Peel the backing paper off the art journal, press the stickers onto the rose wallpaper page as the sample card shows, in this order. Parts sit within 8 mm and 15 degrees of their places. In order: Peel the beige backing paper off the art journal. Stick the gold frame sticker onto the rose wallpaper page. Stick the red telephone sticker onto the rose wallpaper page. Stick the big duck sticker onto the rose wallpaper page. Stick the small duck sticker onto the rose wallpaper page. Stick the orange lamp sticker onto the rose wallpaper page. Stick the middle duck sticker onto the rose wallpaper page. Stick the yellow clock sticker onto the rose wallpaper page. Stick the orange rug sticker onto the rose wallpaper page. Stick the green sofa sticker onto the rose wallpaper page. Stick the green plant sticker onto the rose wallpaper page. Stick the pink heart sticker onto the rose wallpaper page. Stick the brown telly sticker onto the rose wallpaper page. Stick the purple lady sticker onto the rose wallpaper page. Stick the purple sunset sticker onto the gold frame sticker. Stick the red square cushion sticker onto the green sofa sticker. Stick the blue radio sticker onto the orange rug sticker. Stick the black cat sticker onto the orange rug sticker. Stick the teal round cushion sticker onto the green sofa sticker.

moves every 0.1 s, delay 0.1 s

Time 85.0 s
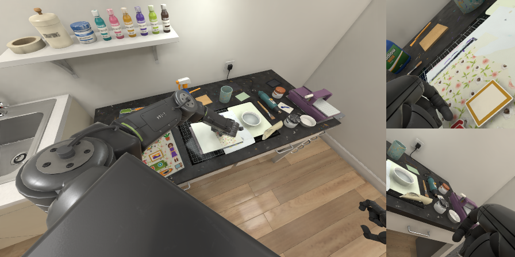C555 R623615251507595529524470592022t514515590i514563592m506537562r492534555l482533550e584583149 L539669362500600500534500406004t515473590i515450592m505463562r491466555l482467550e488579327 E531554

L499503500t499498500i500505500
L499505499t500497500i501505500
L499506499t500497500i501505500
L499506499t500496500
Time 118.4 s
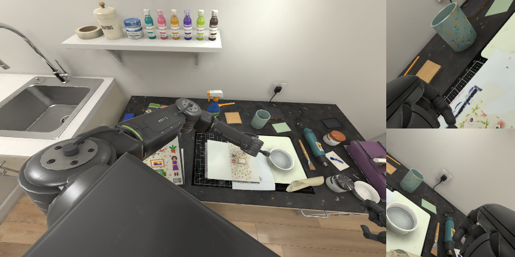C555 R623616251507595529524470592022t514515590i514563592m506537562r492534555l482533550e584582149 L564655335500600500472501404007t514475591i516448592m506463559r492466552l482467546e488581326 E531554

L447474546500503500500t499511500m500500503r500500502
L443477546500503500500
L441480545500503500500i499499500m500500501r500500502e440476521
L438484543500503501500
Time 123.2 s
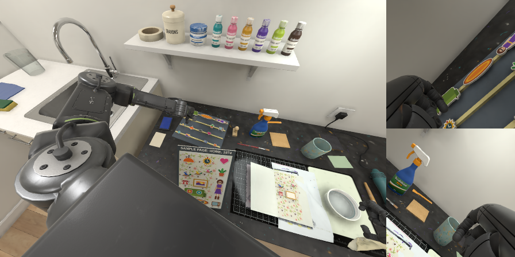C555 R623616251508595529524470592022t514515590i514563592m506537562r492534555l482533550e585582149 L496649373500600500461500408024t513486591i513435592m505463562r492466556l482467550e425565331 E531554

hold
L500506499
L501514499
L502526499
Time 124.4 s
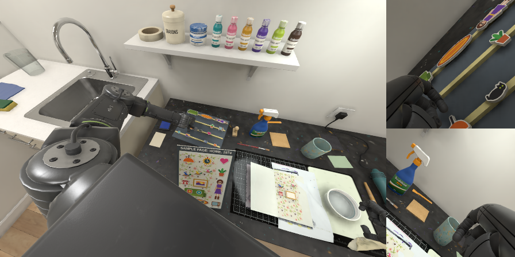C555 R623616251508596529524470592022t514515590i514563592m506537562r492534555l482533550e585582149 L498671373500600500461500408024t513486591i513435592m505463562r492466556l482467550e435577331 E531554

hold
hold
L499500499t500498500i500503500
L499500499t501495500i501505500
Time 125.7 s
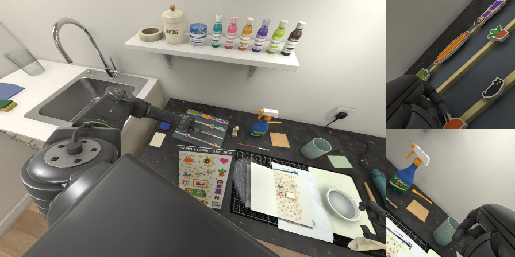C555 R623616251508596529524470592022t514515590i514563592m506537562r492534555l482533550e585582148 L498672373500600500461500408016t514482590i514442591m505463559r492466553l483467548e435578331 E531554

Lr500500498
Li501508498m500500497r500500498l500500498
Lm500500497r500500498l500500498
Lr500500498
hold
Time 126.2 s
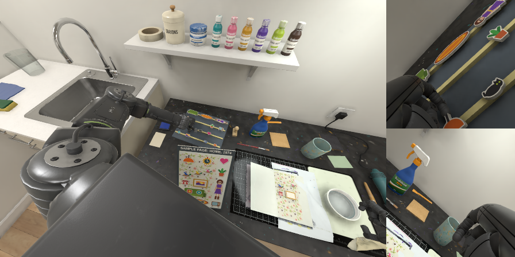C555 R623616251508596529524470592022t514515590i514563592m506537562r492534555l482533550e585582149 L498672373500600500461500408016t514481591i514442592m505463556r492466551l482467546e435578331 E531554

L499499499m500499498r500500498l500499498
L499494499
L500487499
L500475499r499499499l500499499
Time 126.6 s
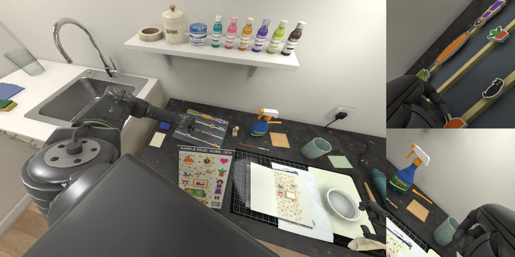C555 R623616251508596529524470592022t514515590i514563592m506537562r492534555l482533550e585582148 L498671372500600500461500408016t514481591i514442592m505462553r492466548l482466543e434577331 E531554

L502464499
L510459496500495500500
L520459493500489501500
L532467488500483501500r500499499e521493509
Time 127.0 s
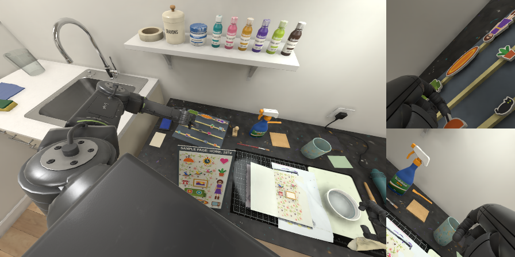C555 R623616251508595529524470592022t514515590i514563592m506537562r492534555l482533550e585582149 L500659372500600500465500406016t514481591i514442592m505462553r491465548l482465543e432572332 E531554

L542475485500479500500e536500511
L550482483500477500500
L554486481500476500500
L557488480500476500500e562512504
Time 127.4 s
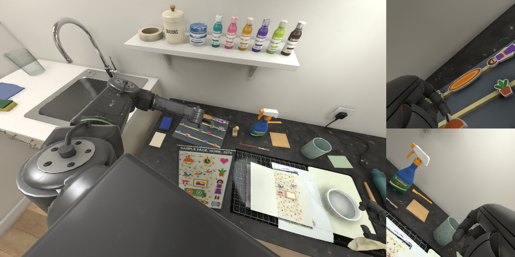C555 R623615251508596529524470592022t514515590i514563592m506537562r492534555l482533550e585582149 L512653368500600500485500401016t514481591i514442592m505462553r491465547l482465543e440572335 E531554

L556491479500477500500e569503503
L552493481500479500500e570494501
L545494484500483500500e564489499
L534495488500487501500e550488497
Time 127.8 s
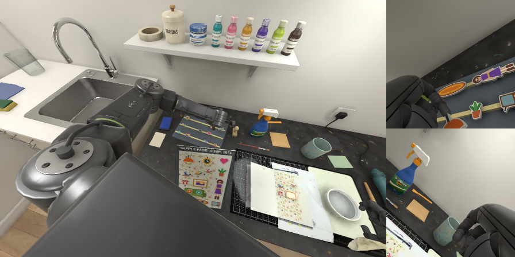C555 R623616251508596529524470592022t514515590i514563592m506537562r492534555l482533550e584582149 L532650361500600500512500401016t514481591i514442592m505462553r491465547l482465543e465573336 E531554

L523496491500491500500e536492496
L512497495
L505498498
L501499499501499500500
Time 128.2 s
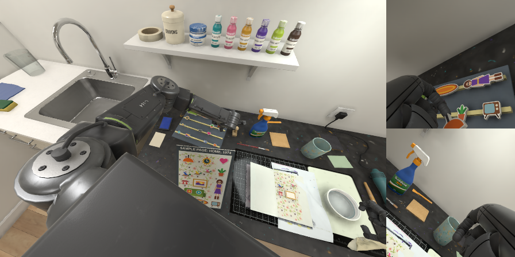C555 R623616251508596529524470592022t514515590i514563592m506537562r492534555l482533550e584582149 L538649359500600500520500402016t514481591i514442592m505462553r491465547l482465543e474571335 E531554

hold
hold
L499499499500500500500
B500500499
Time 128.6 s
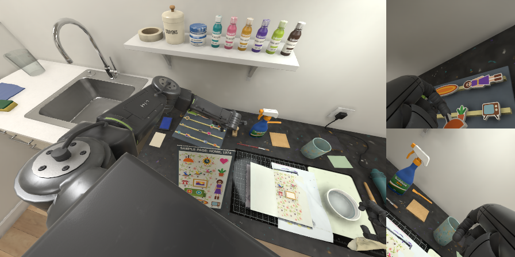C555 R623616251507595529524470592022t514515590i514563592m506537562r492534555l482533550e584582149 L538649359500600500520500402016t514481591i514442592m505462553r491465547l482465543e474571335 E531554

B499496492
B497490478
L500499499 B495483463
B493477449
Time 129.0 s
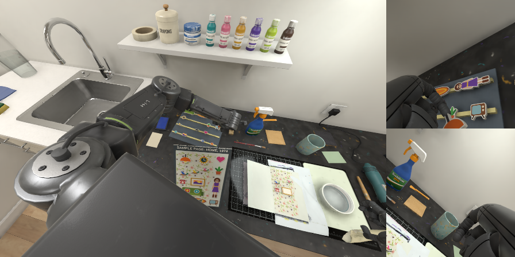C555 R623615250508596528524471592022t514515590i514563592m506537562r492534555l482533550e585582147 L538650358500600500520500402016t514481591i514442592m505462553r491465547l482465543e475571333 E531554

B491472439
B490469432
B489468428
B489469429
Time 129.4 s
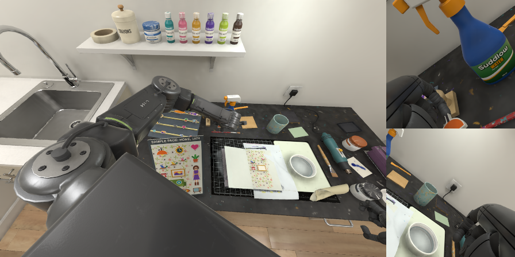C555 R623616250507596529524470592022t514515590i514563592m506537562r492534555l482533550e584582148 L538649359500600500520500402016t514481591i514442592m505462553r491465547l482465543e474571334 E531554

B490471434
B492474443
B494479455
B496486469
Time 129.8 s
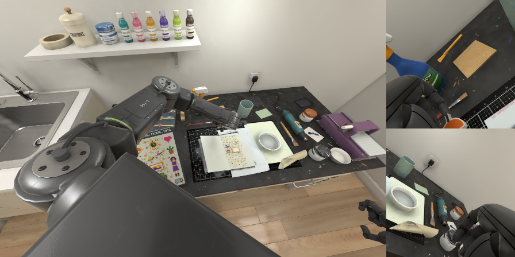C555 R622616251507595529524470592022t514515590i514563592m506537562r492534555l482533550e584583152 L537649359500600500520500402016t514481591i514442592m505462553r491465547l482465543e471571336 E531554

B498493484
hold
hold
hold
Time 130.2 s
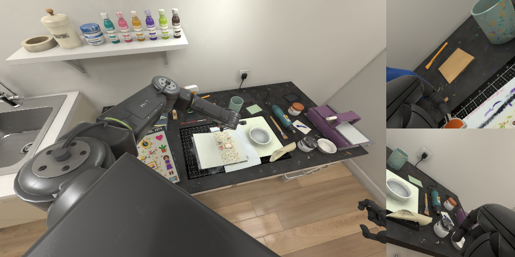C555 R623616251508595529524470592022t514515590i514563592m506537562r492534555l482533550e584583149 L538650359500600500520500402016t514481591i514442592m505462553r491465547l482465543e474571335 E531554

hold
hold
hold
hold
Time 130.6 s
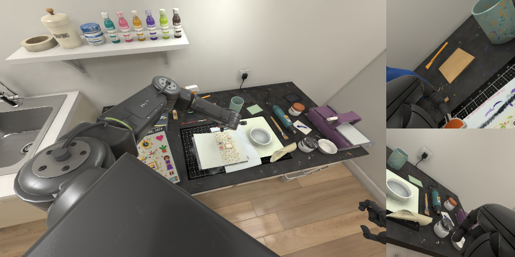C555 R623616251507595529524470592022t514515590i514563592m506537562r492534555l482533550e584582149 L538649359500600500520500402016t514481591i514442592m505462553r491465547l482465543e474571335 E531554

hold
L499504500
L499510499e506501498
L500519498e511503496
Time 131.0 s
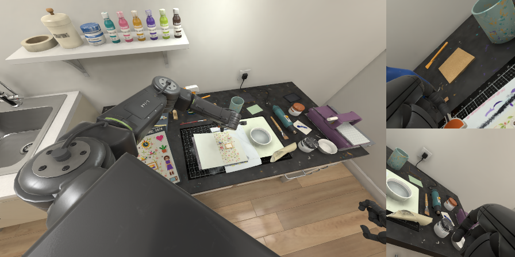C555 R623616251508595529524470592022t514515590i514563592m506537562r492534555l482533550e584582149 L538651359500600500520500402016t514481591i514442592m505462553r491465547l482465543e475572334 E531554

L500527498e513508494
L500533498
L500535499
L499533499
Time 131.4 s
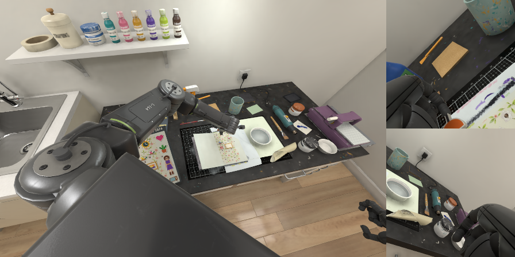C555 R623616251507595529524470592022t514515590i514563592m506537562r492534555l482533550e584582149 L538660359500600500520500402016t514481591i514442592m505462553r491465547l482465543e479575332 E531554

L499530499
L499525498
L499520498
L499515499
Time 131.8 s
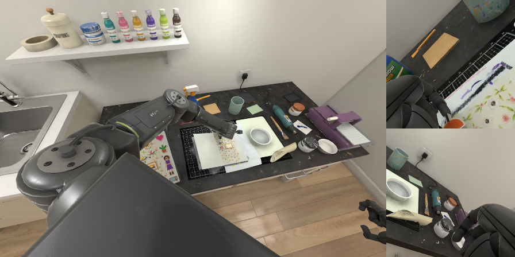C555 R623616251508595529524470592022t514515590i514563592m506537562r492534555l482533550e584582149 L538668358500600500520500402016t514481591i514442592m505462553r491465547l482465543e481580329 E531554

L499511500t500496498i501506498
L499506500t500499499i500502499
Lt500501500i500499500
Lt500502500i500499500
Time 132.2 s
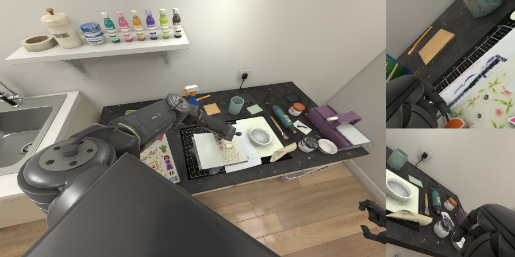C555 R623616251507595529524470592022t514515590i514563592m506537562r492534555l482533550e584582149 L538672358500600500520500402017t514481591i514441592m505462553r491465547l482465543e482583328 E531554

Lt500503500i500499500
Li500498500
Lt499504500i499496500
Lt499502500
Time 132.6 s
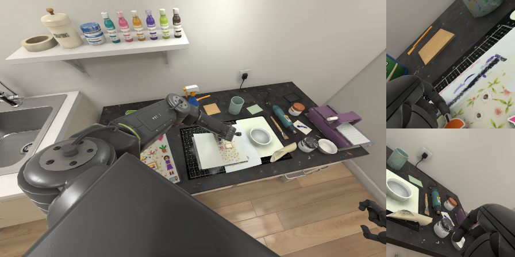C555 R623616251507595529524470592022t514515590i514563592m506537562r492534555l482533550e584582149 L538672358500600500520500402021t514485591i514439592m505462553r491465547l482465543e482583328 E531554

Li500497500
Lt500499500i500498500
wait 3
L499496500
L499493500t501497500i500502500m500501509r500502509l501502507
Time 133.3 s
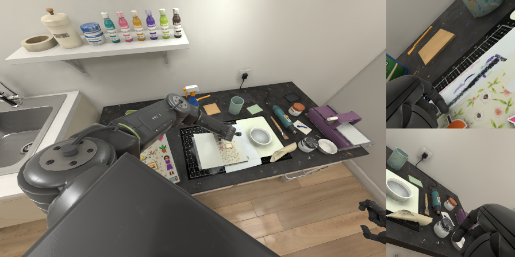C555 R623616251507595529524470592022t514515590i514563592m506537562r492534555l482533550e584582149 L538672358500600500520500402023t513485591i514436592m505462553r491465547l482465543e482583328 E531554

L499491500t501495500i501508500
L499493499t501495500i501510500r500501507l500502506
Li501505500e501496501
Li500504500l500500501
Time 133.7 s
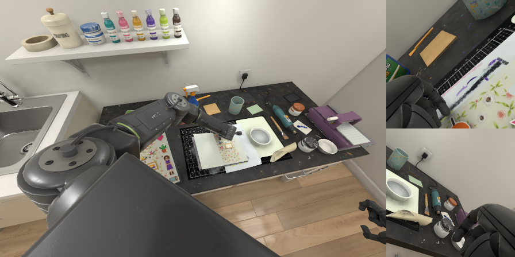C555 R623616251507595529524470592022t514515590i514563592m506537562r492534555l482533550e584582149 L538670358500600500520500402015t514481591i514443592m505463562r492467555l482467549e481582328 E531554

Lt500499500i500502500
L499500500t500498500
L499503500t500496500
L499505500t500499499i500502499
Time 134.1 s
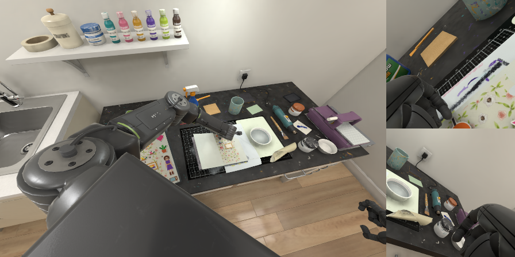C555 R623616251507595529524470592022t514515590i514563592m506537562r492534555l482533550e584582149 L538670358500600500520500402011t514478591i515446592m505463562r492466556l482467550e482582328 E531554

L499507500t501497498i501504498m500500499r500500499l500500499
L499507500t500500499i500501500m500500501r500499500l501500500
L499506499t500498499i500502499m501500500r500500499l500500499
Lt500496499i500503499m500500498r500500498l500500498
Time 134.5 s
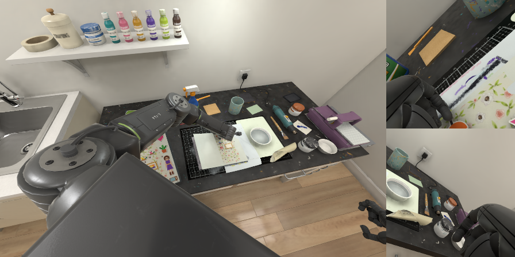C555 R623616251508595529524470592022t514515590i514563592m506537562r492534555l482533550e584583149 L539671359500600500520500402007t514476589i515449590m505463562r492466555l482467550e482583328 E531554

Lt501494499i501505499l500500498
L498504500m500500497r500500498l501500498
Li500502500m500500497r500500498l501499498
Lt500500501i499499501r500500498
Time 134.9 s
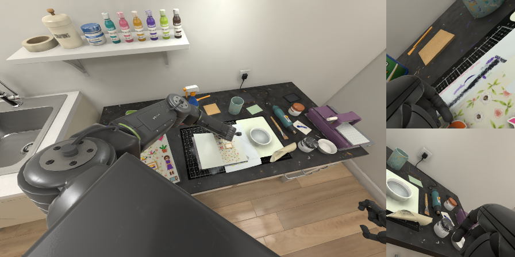C555 R623616251507595529524470592022t514515590i514563592m506537562r492534555l482533550e585583149 L539672359500600500520500402000t515471588i516452589m505463559r492466553l482467547e483583328 E531554

L498502499t500502502i499497502m500500497r500500498l500500498
L498498499r500499498l500500498
L498491499i499496502m500500499l500500499
L497478500t500503502m500500502r500499500l500500501
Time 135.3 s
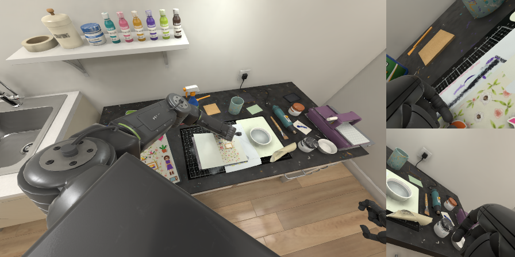C555 R623616251507595529524470592022t514515590i514563592m506537562r492534555l482533550e584583149 L538671358500600500520500402002t515471589i515450590m505463556r492466550l482466545e482583328 E531554

L496466501i500498501r500500501e489476514
L490458507500504500500t500502501i500498501m500500503r500500502
L483457512500509500500t499504501i499496501m500500504r500501504l500501503
L473463520499515500500t499505501i499495501m500500504r500501504l500501503
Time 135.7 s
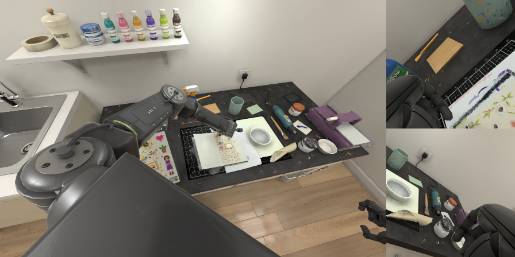C555 R623616251507595529524470592022t514515590i514563592m506537562r492534555l482533550e584582149 L536660360500600501517501401006t515474590i515447591m505464559r492466552l482467547e476575333 E531554

L466470525499520500500l500500503
L459478527499523500500e449473514
L455484525500524500500e445475509
L450490521500524500500e442480504
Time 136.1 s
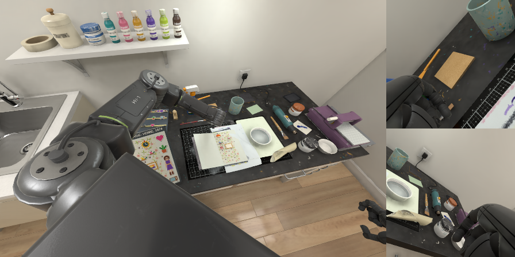C555 R623616250507595529524470592022t514515590i514563592m506537562r492534555l482533550e584582148 L525652368500600500493500400012t514478591i514443592m505463562r492467555l482467550e460566338 E531554

L446495516500524500500e442482500
L441501511500524500500e437488494
L437506507499524500500e434495488
L435509503499524499500
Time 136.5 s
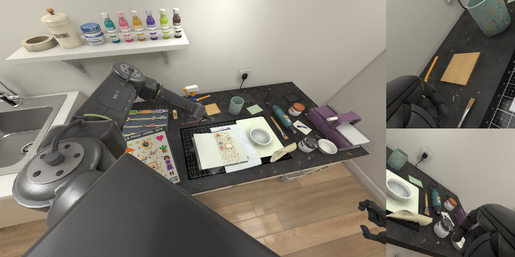C555 R623616250507595529524470592022t514515590i514563592m506537562r492534555l482533550e584582148 L510651373500600500471500404012t514478591i514443592m505463562r492467555l482467550e446562338 E531554

L436511500500523499500
L442512498500520500500
L451511497500516500500e461502482
L464509497500512500500
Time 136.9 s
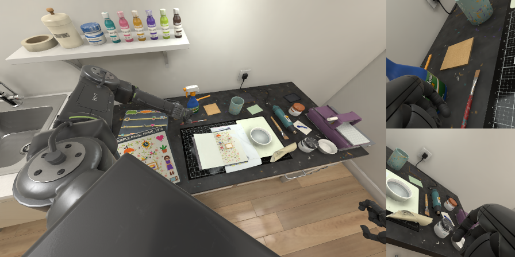C555 R623616251508595529524470592022t514515590i514563592m506537562r492534555l482533550e585582149 L491654373500600500448500414012t514478591i514443592m505463562r492467555l482467550e428561333 E531554

L475506498500508500500
L485503498
hold
hold
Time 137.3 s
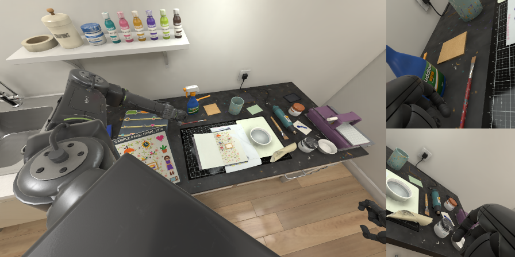C555 R623616251508596529524470592022t514515590i514563592m506537562r492534555l482533550e585582149 L483657373500600500441500419012t514478591i514443592m505463562r492467555l482467550e420562329 E531554

hold
hold
B500500501
B501504508
B504511521
